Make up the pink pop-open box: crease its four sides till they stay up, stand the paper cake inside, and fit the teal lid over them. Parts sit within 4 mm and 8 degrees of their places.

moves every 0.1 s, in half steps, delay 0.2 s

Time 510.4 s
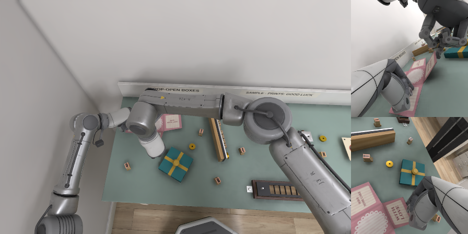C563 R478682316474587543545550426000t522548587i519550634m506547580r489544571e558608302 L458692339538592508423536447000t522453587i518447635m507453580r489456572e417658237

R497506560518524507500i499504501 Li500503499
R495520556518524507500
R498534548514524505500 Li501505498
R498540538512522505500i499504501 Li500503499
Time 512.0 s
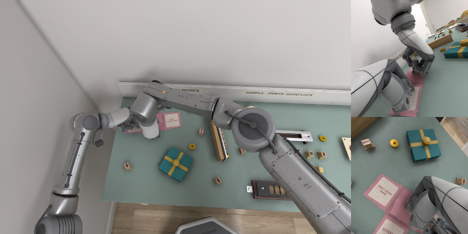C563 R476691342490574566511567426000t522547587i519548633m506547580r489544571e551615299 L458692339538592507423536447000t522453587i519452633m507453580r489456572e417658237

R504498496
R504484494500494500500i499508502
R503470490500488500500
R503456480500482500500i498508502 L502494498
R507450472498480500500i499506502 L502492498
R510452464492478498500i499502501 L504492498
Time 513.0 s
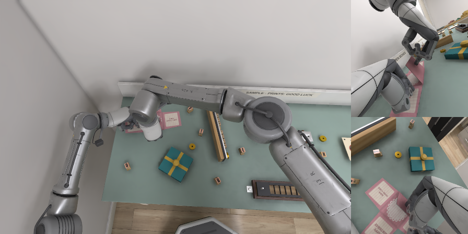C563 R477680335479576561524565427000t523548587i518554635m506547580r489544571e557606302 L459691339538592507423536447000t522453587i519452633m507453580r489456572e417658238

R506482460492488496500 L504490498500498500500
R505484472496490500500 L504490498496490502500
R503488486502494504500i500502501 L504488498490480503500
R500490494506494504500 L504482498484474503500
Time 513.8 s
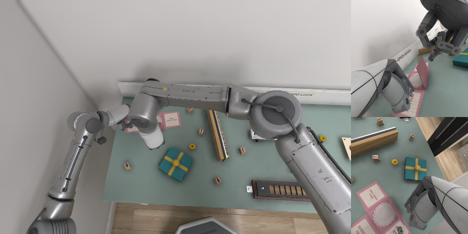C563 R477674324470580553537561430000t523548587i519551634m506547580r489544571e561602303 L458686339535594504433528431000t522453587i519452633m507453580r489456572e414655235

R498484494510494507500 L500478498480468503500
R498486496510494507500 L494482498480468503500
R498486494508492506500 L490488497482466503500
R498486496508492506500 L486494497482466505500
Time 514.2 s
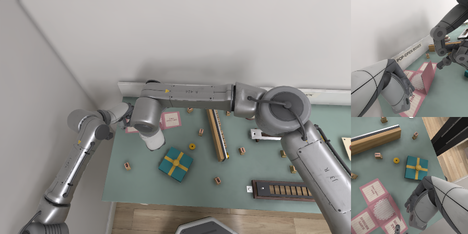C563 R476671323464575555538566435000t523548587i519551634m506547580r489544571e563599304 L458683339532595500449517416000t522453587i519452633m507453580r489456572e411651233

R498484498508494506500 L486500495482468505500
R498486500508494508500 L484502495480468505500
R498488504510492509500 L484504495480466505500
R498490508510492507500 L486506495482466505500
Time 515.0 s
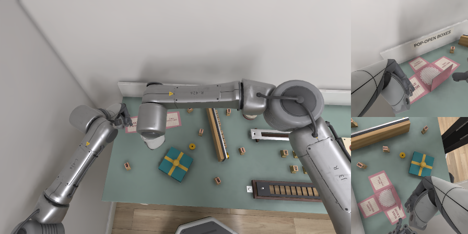C563 R474666324452564560537577448000t523548587i519551634m506547580r489544571e567595305 L452683337530595488495489401000t522453587i519452633m507453580r489456572e410648235

R499498512510492507500 L486506495482468505500
R499498512510492507500 L486506497480468505500
R499500512508492506500 L486508497480468505500
R499502514508494506500e506504502 L486506497480468505500
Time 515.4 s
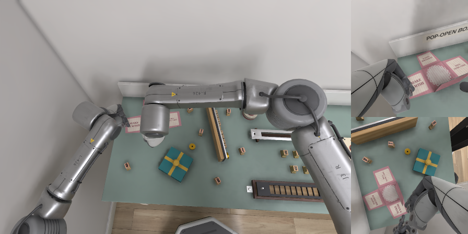C563 R472665327445557561536582455000t523548587i519551634m506547580r489544571e569595305 L448684337532593481522474406000t522453587i519452633m507453580r489456572e411646237

R499504512510494507500e508504502 L486506495480468505500
R499506510510492509500e508510504 L486508495482466505500
R500510506508492508500e508512504 L484508495482466505500
R502512504508492506500 L484506497480468505500
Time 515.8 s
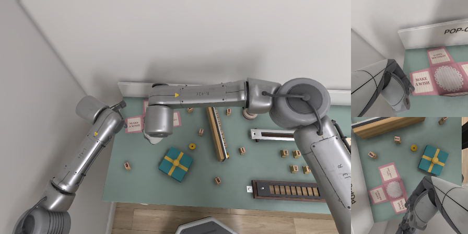C563 R471666330440551562534586462000t523548587i519551634m506547580r489544571e571595306 L444686336535590475544461419000t522453587i519452633m507453580r489456572e414645242

R504514502510494507500 L486506497480470505500
R506514500508494506500 L490504497484472505500
R504508498506494504500 L494504496486476505500
R504502496504496502500 L498500498492486504500
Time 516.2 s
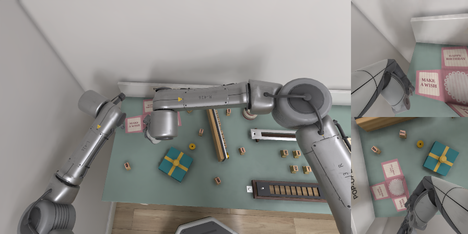C563 R471669332434544561532590470000t523548587i519551634m506547580r489544571e573596307 L441688335538588471562453438000t522453587i519452633m507453580r489456572e417643246

R502500496 Le505490510
hold
hold
R504498502500496500500 L502498494500496500500
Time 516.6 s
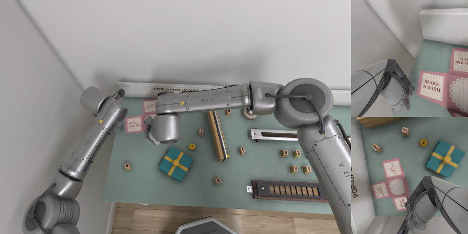C563 R471670332431541560530591473000t523548587i519551634m506547580r489544571e574597307 L440689335540587470570450449000t522453587i519452633m507453580r489456572e419642249

R506498506500490500500 L502498492500490500500
R508498508500488500500 L502498492500488500500
R508498506500488502500 L504498492500488500500
R506498504500492502500 L504498494500492500500
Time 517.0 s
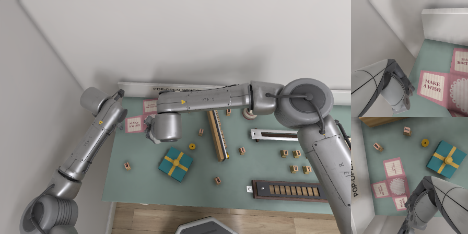C563 R471670332430541559531591474000t523548587i519551634m506547580r489544571e575597307 L440689335541587471571450450000t522453587i519452633m507453580r489456572e418642248

hold
L502496498
hold
hold
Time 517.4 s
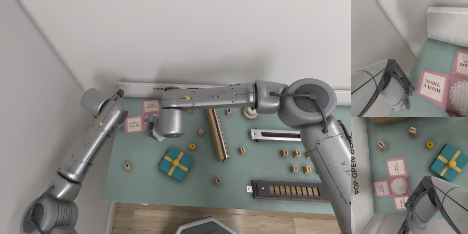C563 R471670333426540554532591476000t523548587i519551634m506547580r489544571e578599308 L440689334543587474574450455000t522453587i519452633m507453580r489456572e418643248

hold
R502510498 L506510498
R502520496 L508522500
R502522494 L510522501
R504514492 L510510499
L512502499
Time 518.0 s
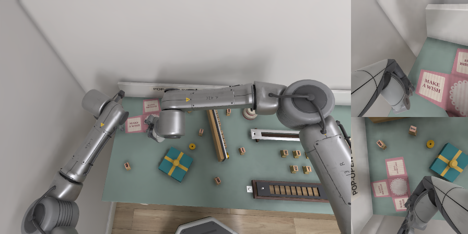C563 R471672333426540554532591476000t523548587i519551634m506547580r489544571e577600308 L441691334543587474574450455000t522453587i519452633m507453580r489456572e418644248

R504502496500500498500i499504501 L514498499
Ri499505502 L514494501i499497501
L514488501i499496501
Ri499504501 L512480501i499496502
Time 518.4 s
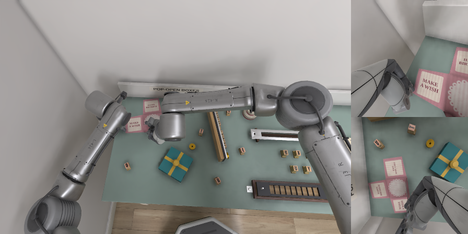C563 R472674332426541554533591476000t522548587i519548633m506547580r489544571e577601308 L442693334543587474574450455000t522453587i519452633m507453580r489456572e419645248

Ri499505502 L512470499i499495502
L516460499
Ri498509503 L520454501i500499500
Ri498507502 L526452503i500499500
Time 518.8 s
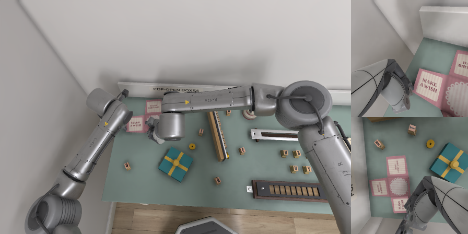C563 R472674333426541554533591476000t522547587i519547633m506547580r489544571e577601308 L444689335543587474574450455000t522453587i518445635m507453580r489456572e419644249

Ri498508503 L526460503i500503499e505468518
R502498500i498509503 L500488504e495466510
Ri498511503 L468520508e494484500
R502498498i498510503 L453550520i500502499
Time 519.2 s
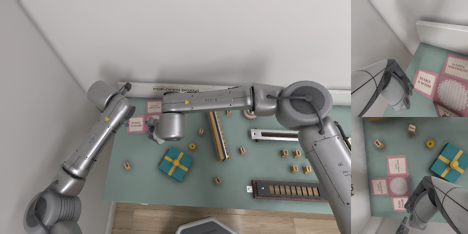C563 R472674332426541554533591476000t523548587i519548633m506547580r489544571e577601308 L449680335542587474574450455000t522453587i518444635m507453580r489456572e420639252

Ri498510503 L458562530i500501500
L477546523i500502500
hold
Ri498510503 Li500501500
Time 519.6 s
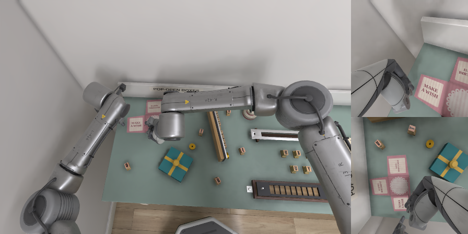C563 R471673332426541554533591476000t523548587i519551634m506547580r489544571e577600308 L441689339543586473574449455000t522453587i518448634m507453580r489456572e421639253

hold
R502502498
Ri498510503
hold
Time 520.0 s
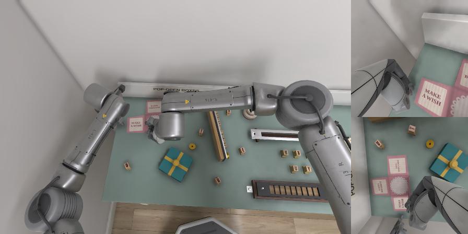C563 R471673332426541554533591476000t523548587i519551634m506547580r489544571e577600308 L440691340543587474574450455000t522453587i519449634m507453580r489456572e421639253

Ri498510503
Ri498508502
R502504494500506500500i498508502 L509498482500504500500
R503506488500514500500i498510503 L518498463500512500500
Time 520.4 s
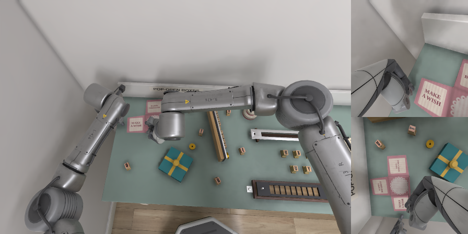C563 R471673332426541554533591476000t523548587i519551634m506547580r489544571e577600308 L440691341543587474574450455000t522453587i519450634m507453580r489456572e422640253

R503504486500514500500 L518500463500514500500
R502504492 L509506480
Ri498512503 L506508496
R504506502500500500500 L508508502
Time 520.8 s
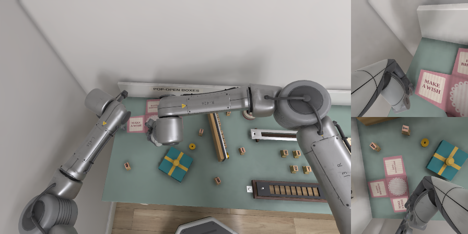C563 R471673331430541559531591474000t523548587i519550634m506547580r489544571e575599308 L442691335541587471571450450000t522453587i519450634m507453580r489456572e418641249

Ri497513503 L512504501i500498501
L514502499
L514496499i499496501
L512490499i499495502
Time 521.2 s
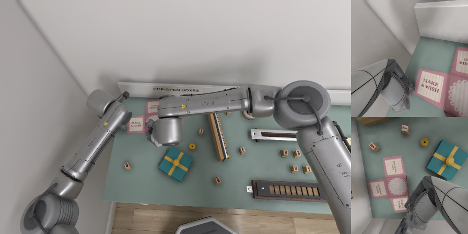C563 R471674331430540559531591474000t522548587i519549634m506547580r489544571e575599308 L444693335541587471571450450000t522453587i519452633m507453580r489456572e419642249

Ri497514504 L506496498i499498501
L498506500i499497501
Ri497516504 L498510500i500499500
R500504500i497514504 L506506498
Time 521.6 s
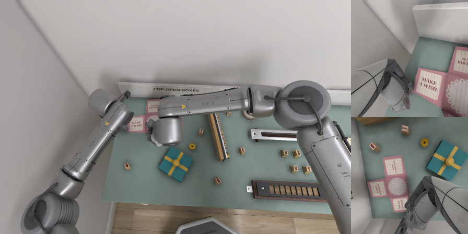C563 R472674331430541559531591474000t522548587i519549634m506547580r489544571e575599308 L445692335541587471571450450000t522453587i518448635m507453580r489456572e419642249

L514500499
L516494499500500500500
L518484501
R502504500i497515504 L516476501
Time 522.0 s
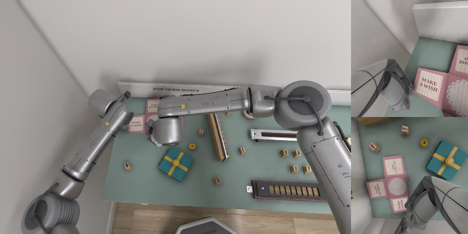C563 R472673331430541559531591474000t523548587i519550634m506547580r489544571e575599308 L445692335541587471571450450000t522453587i519448634m507453580r489456572e419642250

L520464499
Ri497516504 L522456499
L524452499
Ri497517504 L528454501
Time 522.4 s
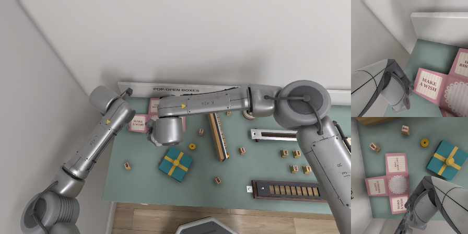C563 R472673331430541559531591474000t523548587i519549634m506547580r489544571e575599308 L448687335541587471571450450000t522453587i518448635m507453580r489456572e419640250

R502504500i497517504 L510478505
R502502500 L476512509e500492502
R502502500 L455546520i500498501e508508504
L454562532i500499500e521514515
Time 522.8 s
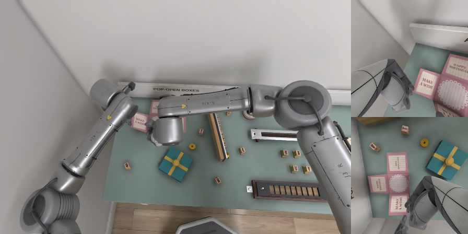C563 R472673331430540559531591474000t523548587i519551634m506547580r489544571e575599308 L450680336541587471571450450000t522453587i519449634m507453580r489456572e420637253

Ri497515503 L473554527i500498501
Ri497514503 L489524513i500499500
hold
Ri497515503
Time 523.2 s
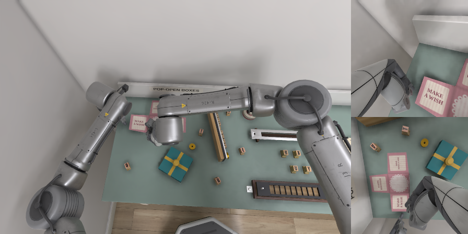C563 R471673331430541559531591474000t523548587i518552635m506547580r489544571e575599308 L442691341541586470570449450000t522453587i519450634m507453580r489456572e423639254

Li499498501
Ri497514503 Li499498501
R504504500500502500500 L506500502500502500500
R502506498500512500500 L525502513500512500500i500499500
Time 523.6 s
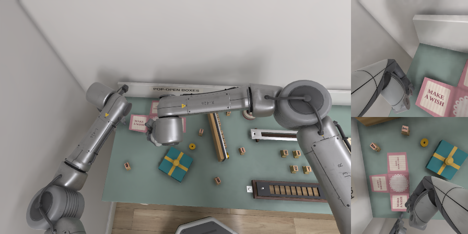C563 R471673331430540559531591474000t523548587i518553635m506547580r489544571e575599308 L442691341541587471571450450000t522453587i519450634m507453580r489456572e423639254

R500506496500520500500 L545502522502520500500
R500506496500516500500 L541486518502516502500
L526466507i500498501
Ri497514503 L524452499
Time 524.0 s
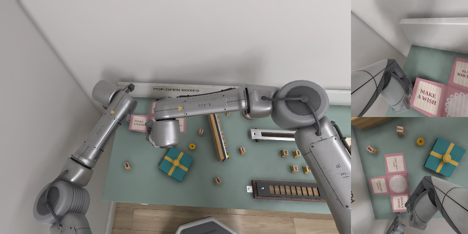C563 R471673331435540564529592472000t523548587i518552635m506547580r489544571e572598307 L447692344539587468566450445000t522453587i519451634m507453580r489456572e426639257

L532448498500498498500
L544452496496490496500
L552462497492482492500
L548476499492480492500i499500500
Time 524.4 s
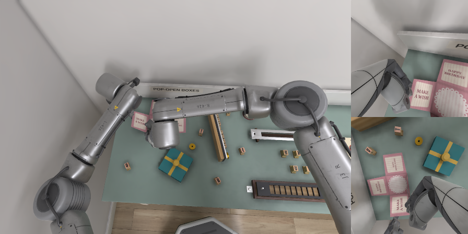C563 R471673331436540566528592471000t523548587i519552635m506547580r489544571e571598307 L453682345538587468566450443000t522453587i519449634m507453580r489456572e427636259

L540488498494482492500
L534494496494482492500
L534496496494482492500
L534504496494482492500
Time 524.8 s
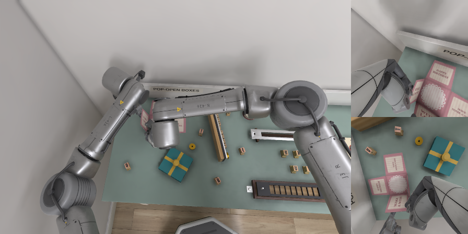C563 R471673331436540566528592471000t523548587i519552634m506547580r489544571e571598306 L463678344547583470570444455000t522453587i519448635m507453580r489456572e431635262

L532510498496482492500
L530512498496482492500
L530514496496480492500
L532526494496474492500e508520498
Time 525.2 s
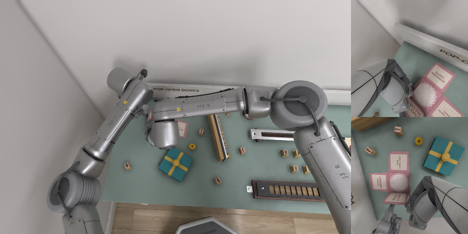C563 R471673331436540566528592471000t523548587i519552634m506547580r489544571e571598306 L469678344555579474571439465000t522453587i519448635m507453580r489456572e433637263

L534538494496470492500
R504504502 L528542493498470494500
L520538493500474498500
R502504502 L512530495500480500500i500499500
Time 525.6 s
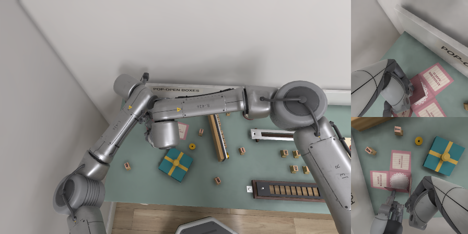C563 R471673331436540566528592471000t523548587i519552634m506547580r489544571e571598306 L477685344564575484573434482000t522453587i519449634m507453580r489456572e434642262

R502502500 L508522496500486500500
L504512500
Ri498513503
R504502500 Li499497501
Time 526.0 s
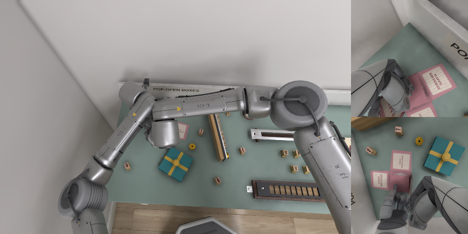C563 R471673331436540566528592471000t523548587i518553635m506547580r489544571e571598307 L479691343566574493574433492000t522453587i519451634m507453580r489456572e435648260

Ri498512503 L502500500
R502502500i498511502
Ri498510502 Li499496501
Ri498512503 Li499495501
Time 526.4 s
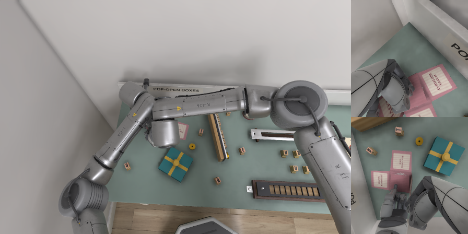C563 R471673331436540566528591471000t523548587i518554635m506547580r489544571e571598307 L479691344566574493574433492000t522453587i519451634m507453580r489456572e435648260

R502506500i498511503
Ri497515504 L500496500500502500500
Ri498513503 L498484500500508500500
L492470500500516500500i499494502
R502504500i498513503 L484456501500526500500i499496501
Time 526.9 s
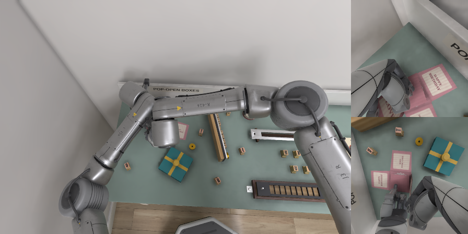C563 R471672331437541566528591471000t523548587i518553635m506547580r489544571e571598306 L479691344566574493574433491000t522453587i519451634m507453580r489456572e436648261

R504502502i498512503 L478452503502532502500i500498501
R504500504 L472454505502532508500
R502498504 L466462502503532512500i500499500
R502494502i499507502 L462470502505528512500
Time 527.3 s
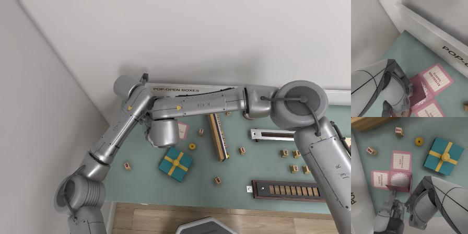C563 R471672331437541566528591471000t523548587i518554635m506547580r489544571e572598307 L475683344564575482572434479000t522453587i519449634m507453580r489456572e434642262

R502492500i499507501 L462480502505524512500
R502492498i499505501 L464482502505522510500i500501500
R504490498502500498500i499502500 L466482500506520508500i500502499
R504486500504492494500i500499500 L480486499504516506500i500501500
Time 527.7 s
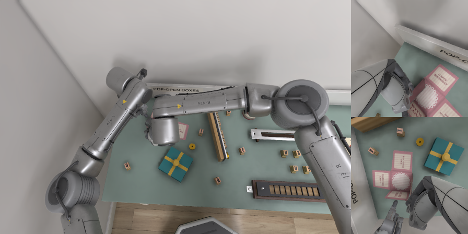C563 R471671332437541566528591471000t523548587i517559637m506547580r489544571e572597307 L468678344554580473571440464000t522453587i519448634m507453580r489456572e432636263

R504480500509484488500i501496499 L494492498502514502500i500499500
R506470500511478483500i501494499 L504492500502516500500i500499500
R506462498513474479500 L504490500502520500500
R504458496515472479500i501495499 L504488500502520502500
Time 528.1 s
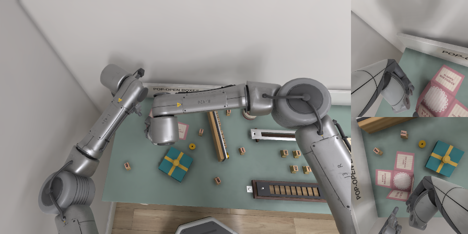C563 R471669332435542563534591475000t523548587i517559636m506547580r489544571e572595306 L462675345545583468568444452000t522453587i519448635m507453580r489456572e431633263

R506462492515472479500i501496499 L504490498500520502500
R513474483515472479500 L504490498500520500500i500498501
R517488473513472477500 L504490500502520500500
R518500467513472477500 L504490500502520500500
